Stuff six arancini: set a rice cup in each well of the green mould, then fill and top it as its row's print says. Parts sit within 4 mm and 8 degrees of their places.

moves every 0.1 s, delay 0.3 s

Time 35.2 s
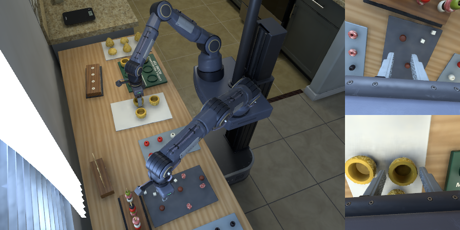C552 R454792503500600500464500593067e488690560 L492762355500600500446500584033e544708415

hold
R500500501500500500487
hold
hold
hold
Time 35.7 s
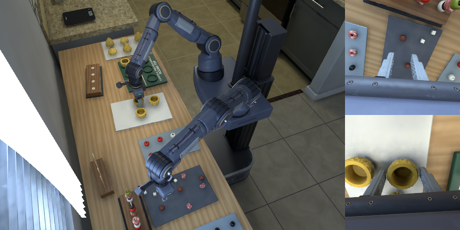C552 R454794503500600500464500593067e488691560 L492762355500600500446500584033e544707415

hold
hold
hold
hold
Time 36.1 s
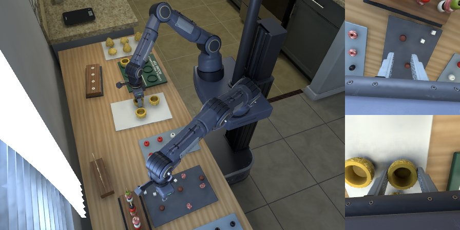C552 R454794503500600500464500593056e488691559 L492762355500600500446500584033e544708415

R501493502
R500486505
R496481516
R491478530e505491525
R488479541
R486481547
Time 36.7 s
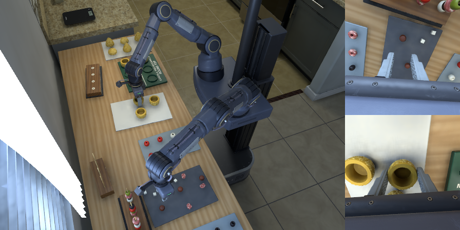C552 R454790505500600500464500593055e490688562 L492762355500600500446500584033e544707415

R485483551
R484485551
R484488551
R484490552
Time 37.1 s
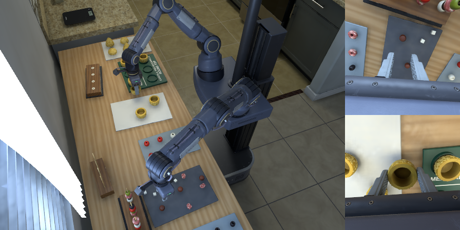C552 R449782522500600500464500593055e494684576 L492762355500600500446500584033e544707415

R484494553
R485499551
R486507546
R488514538e495510515
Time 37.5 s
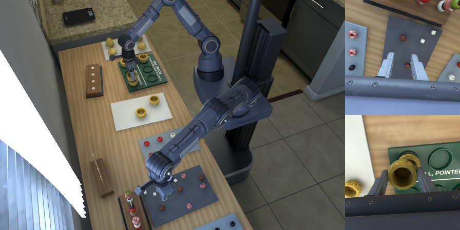C552 R442777544500600499464500593055e498682586 L492762355500600500446500584033e544707415

R493516524
R498514511
R500508503
hold
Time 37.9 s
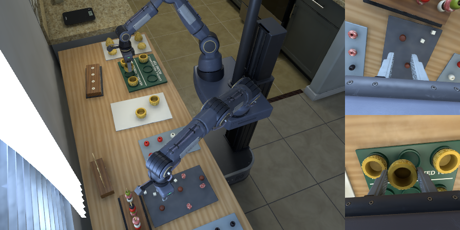C552 R436781561500600500464500593055e497685593 L492762355500600500446500584033e544708415

hold
hold
hold
hold
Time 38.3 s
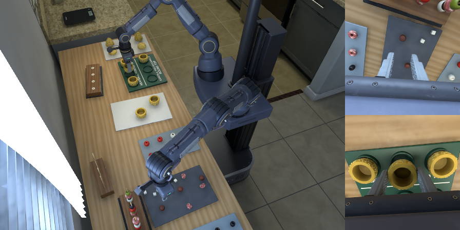C552 R436784563500600500464500593055e496686593 L492762355500600500446500584033e544707415

R501499500
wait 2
R501504500
R501509499
R501514500
R500514500
R501511501
R501507501500500500511
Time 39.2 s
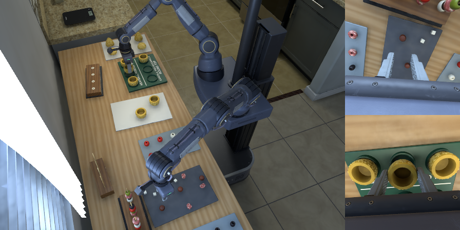C552 R436787562500600500464500593055e495687592 L492762355500600500446500584033e544707415

R501503501
hold
hold
hold
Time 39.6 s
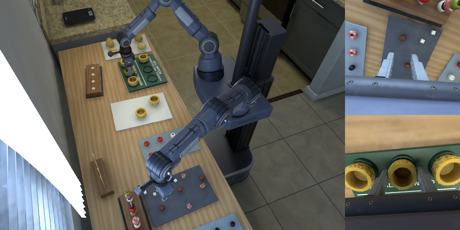C552 R436792562500600500464500593055e493689592 L492762355500600500446500584033e544707415

hold
R501493501
R501484500
R502472497
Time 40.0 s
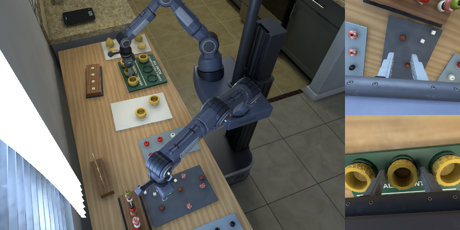C552 R436792562500600500464500593066e493689592 L492762355500600500446500584033e544707415

R503465491
R508470475
R514482458
R516493449
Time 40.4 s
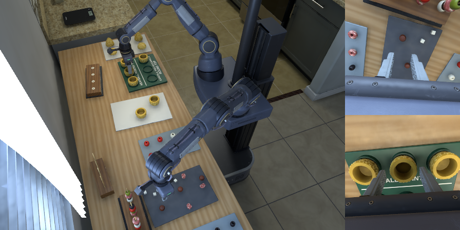C552 R436782561500600500464500593066e497684592 L492762355500600500446500584033e544707415

R517498447e492502479
R517501448
R517503448
R517504447
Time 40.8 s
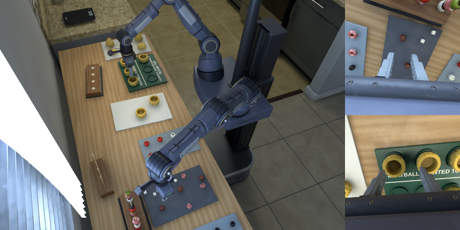C552 R442777541500600500464500593066e497682584 L492762355500600500446500584033e544708415

R517505447
R517506448
R517507448
R516508449
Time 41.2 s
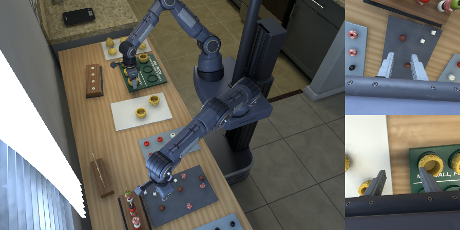C552 R449779519500600500464500593066e493684572 L492762355500600500446500584033e544708415

R516509450e492515464
R515510454e493516466
R513510460e495515469
R509509471
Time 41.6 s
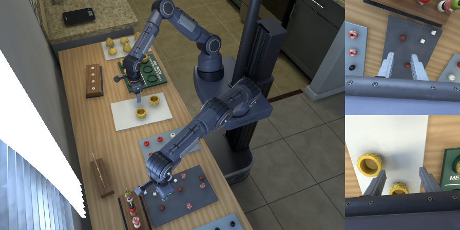C552 R455783496500600500464500593066e491688557 L492762355500600500446500584033e544708415

R506508484
R503505494
R501501499
hold
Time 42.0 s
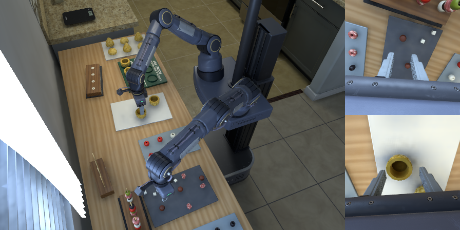C552 R459787483500600500464500593066e489693547 L492762355500600500446500584033e544707415

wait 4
R500499502
hold
hold
hold
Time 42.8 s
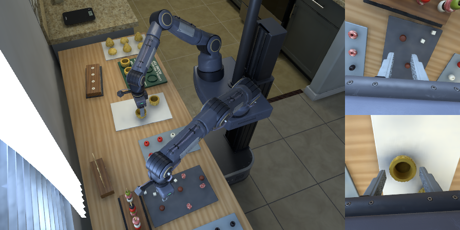C552 R459787483500600500464500593066e489693547 L492762355500600500446500584033e544708415

R501503502
R501507502
R501511501
R501513501
R501511501
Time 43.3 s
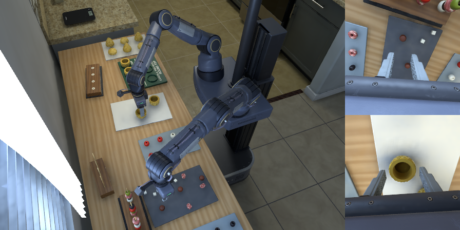C552 R459788483500600500464500593066e489694546 L492762355500600500446500584033e544708415

R500507502
R500503502
hold
hold
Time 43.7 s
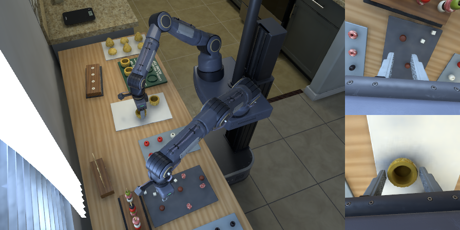C552 R459793483500600500464500593066e488696545 L492762355500600500446500584033e544708415

R501499501500500500488
R501500501
hold
hold
hold
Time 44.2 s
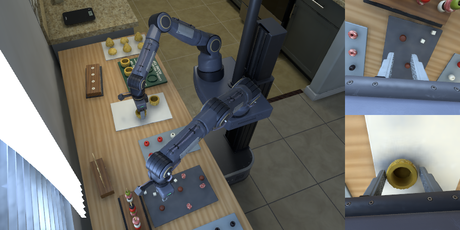C552 R459794483500600500464500593065e488696545 L492762355500600500446500584033e544708415

hold
R500492501
R500484503
R501473512
R502467525
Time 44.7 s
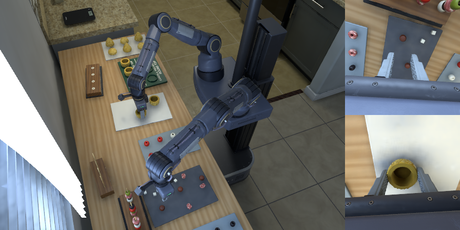C552 R459793483500600500464500593055e488696545 L492762355500600500446500584033e544708415

R502469539
R503478550
R503485557
R503491557e513484542
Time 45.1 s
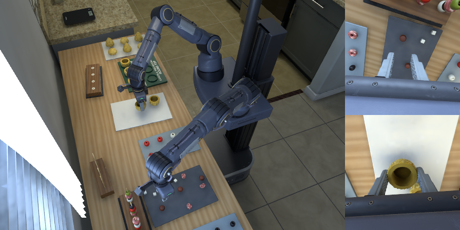C552 R460781492500600500464500593055e492687555 L492762355500600500446500584033e544707415

R503495558e514487541
R503497558
R503499559
R503501558
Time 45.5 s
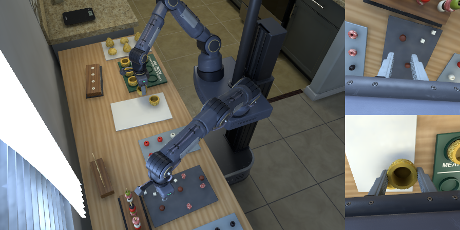C552 R461777516500600500464500593055e499679573 L492762355500600500446500584033e544708415

R502503557
R502505556
R503506558
R503508556
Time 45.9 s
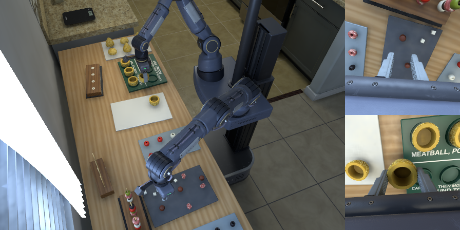C552 R462777540500600500464500593055e508675586 L492762355500600500446500584033e544708415

R503509553
R502510546
R502509534
R502508522
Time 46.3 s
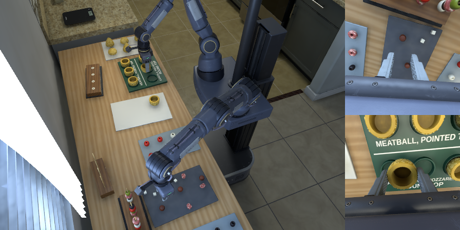C552 R463781563500600500464500593055e515673595 L492762355500600500446500584033e544708415

R501504510
R501501503
hold
hold
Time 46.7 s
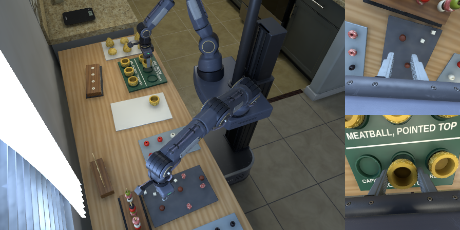C552 R463784573500600500464500593055e516673597 L492762355500600500446500584033e543708415

hold
hold
R501500499
hold
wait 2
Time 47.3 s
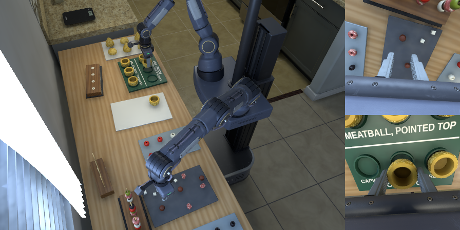C552 R463784573500600500464500593055e516673597 L492762355500600500446500584033e543708415

R501504501
R501509501
R501513501
R501514501
R501512501
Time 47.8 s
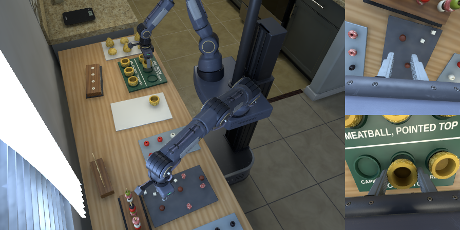C552 R463787573500600500464500593055e515674597 L492762355500600500446500584033e543708415

R501508501500500501512
R501503500
R501500500500500500500
hold
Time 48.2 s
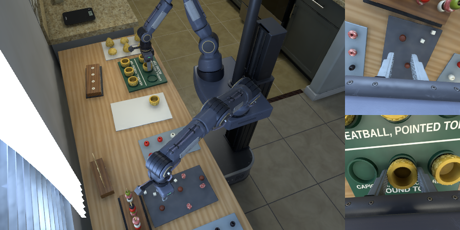C552 R463792573500600500464500593055e512676597 L492762355500600500446500584033e543708415

hold
hold
hold
hold
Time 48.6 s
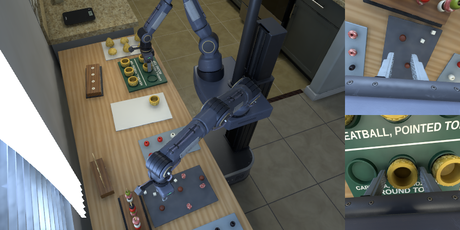C552 R463792573500600500464500593067e511676597 L492762355500600500446500584033e543708415

R501493500
R501485500
R501473498
R502465493
R506471477
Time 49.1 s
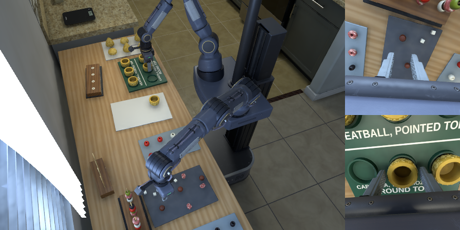C552 R463789573500600500464500593067e513675597 L492762355500600500446500584033e543708415

R509482459
R511493450e490502490
R511499447e483504488
R511502448
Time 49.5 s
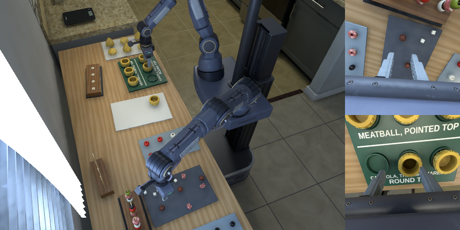C552 R465778564500600500464500593067e519671595 L492762355500600500446500584033e543708415

R511504448
R511506448
R511507448
R511509449
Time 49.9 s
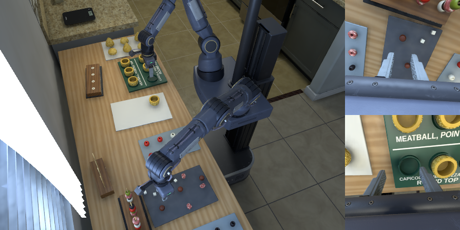C552 R469778541500600501464499593067e511673588 L492762355500600500446500584033e543708415

R511510450
R510511453
R509511461
R506511472
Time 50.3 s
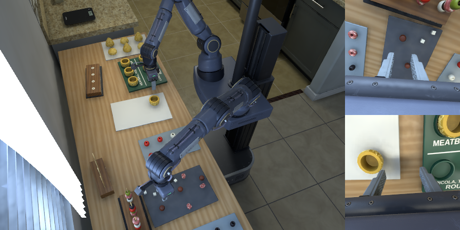C552 R474782519500600501464499593067e502676575 L492762355500600500446500584033e544707415

R504509484
R502504494
R501501499
hold
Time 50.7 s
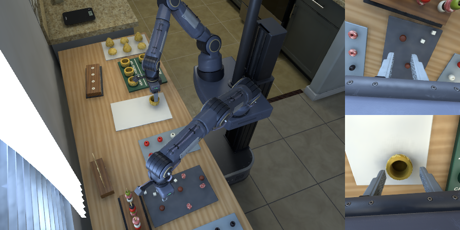C552 R476787506500600501464499593067e498680564 L492762355500600500446500584033e544707415

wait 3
R500499502
hold
R500499502
hold
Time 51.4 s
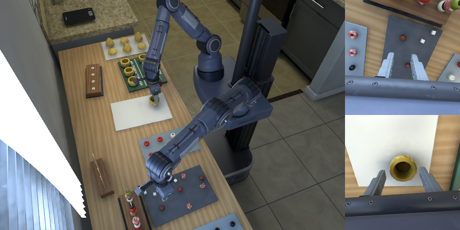C552 R476787505500600500464500593067e498680564 L492762355500600500446500584033e544707415

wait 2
R501503501e495504501
R501507501
R500511501
R501513501
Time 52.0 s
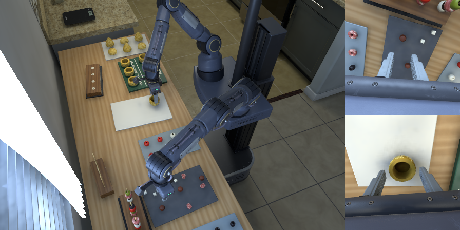C552 R476787506500600500464500593067e497681564 L492762355500600500446500584033e544707415

R501512501
R501508501
hold
hold
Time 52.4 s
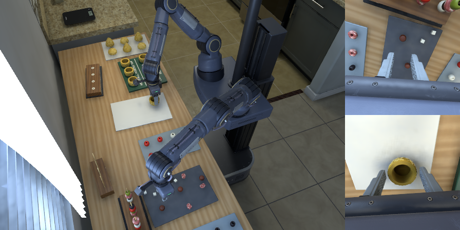C552 R476792506500600500464500593067e495683562 L492762355500600500446500584033e544707415

R501500501500500500487
hold
R500500501
hold
